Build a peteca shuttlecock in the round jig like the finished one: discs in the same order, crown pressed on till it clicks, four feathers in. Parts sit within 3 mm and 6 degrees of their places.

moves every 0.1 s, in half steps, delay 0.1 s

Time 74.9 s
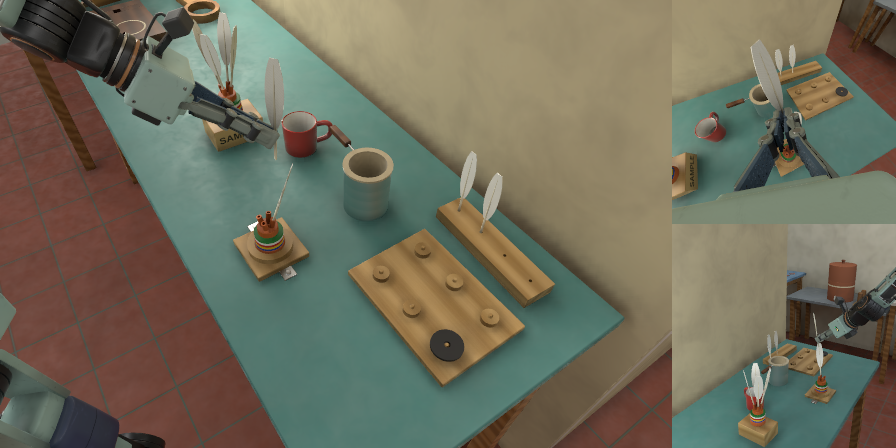C549 R470610386575565514533482407003e378497337

R477602503495484504500
R481598502498484504500
R491578502498488504500
R504554505501494504500
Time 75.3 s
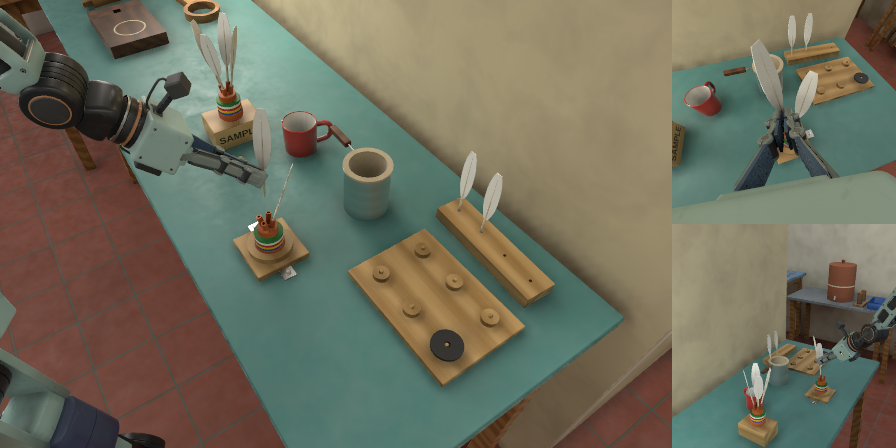C549 R465631387572566520544479412003e376508350

R508528504
hold
R500500500
hold
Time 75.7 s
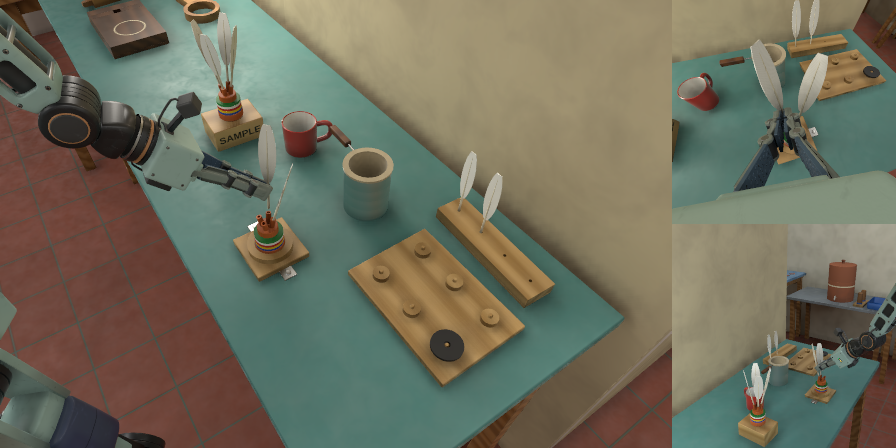C549 R467636388571567522545481413003e382511354

hold
R500506497499496498500
R501512494499494498500
R501516494
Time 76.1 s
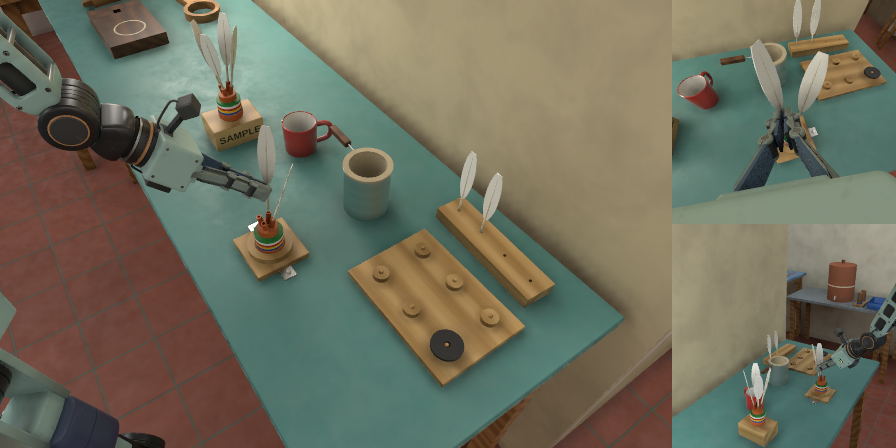C549 R466637387571567523547480414003e382511354

R499518496500498500500
R499520496
R499520496
R499512498
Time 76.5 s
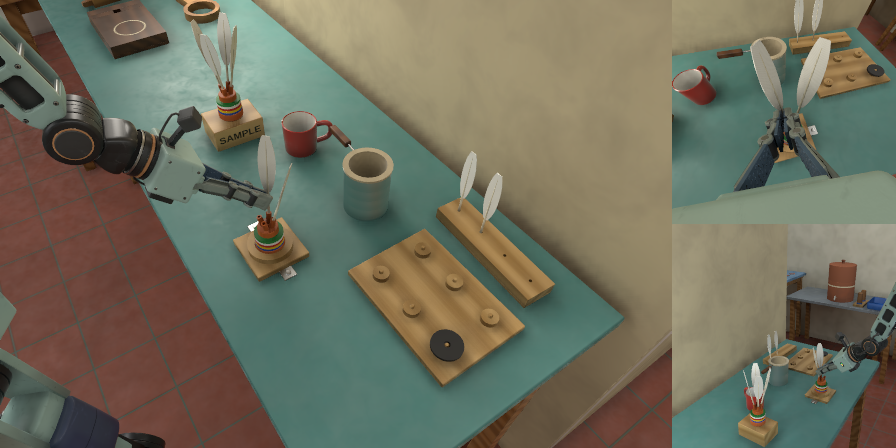C549 R466641386571567523548480415003e385513356

R499504498
hold
R500500500
hold
R500500500500500500510
